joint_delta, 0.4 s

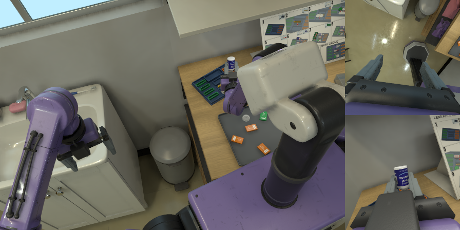R joints 108 -10 5 91 -115 -90 -166, 661 -256 928, 89 -45 -3, -45 -89 0, 31. L joints 159 80 60 120 9 -158 -67, 340 341 1205, 0 0 -100, 0 -100 0, 94. Torso joints 768. Base. Camera -71 197 1827, 56 -12 -82, -39 -91 -14

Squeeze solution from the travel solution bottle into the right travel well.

R500500500500500500500470 B500500500
